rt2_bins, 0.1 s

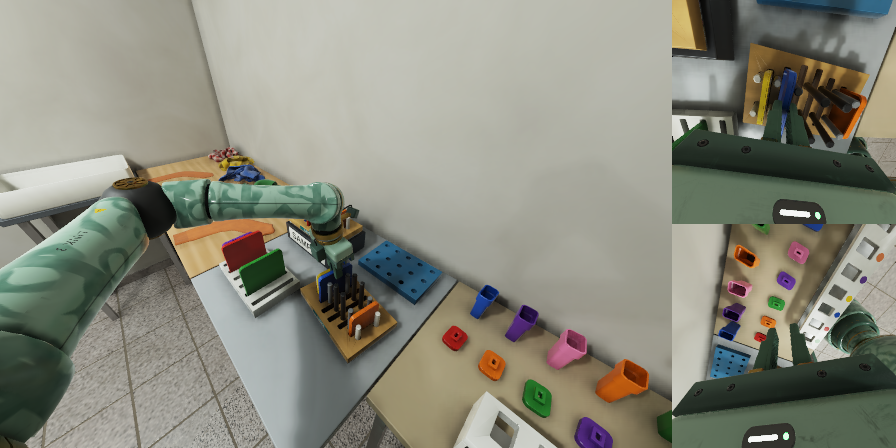R 450 -304 284, 0 -1 -100, -98 -21 0, 18. L 552 176 110, 11 -10 -99, -57 -82 2, 8. Base. Head 21 35. Camera 182 32 531, 76 30 -57, 36 -93 0

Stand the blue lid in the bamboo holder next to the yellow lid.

0 128 128 128 128 128 128 214 128 128 127 128 128 128 255 128 128 128 128 128
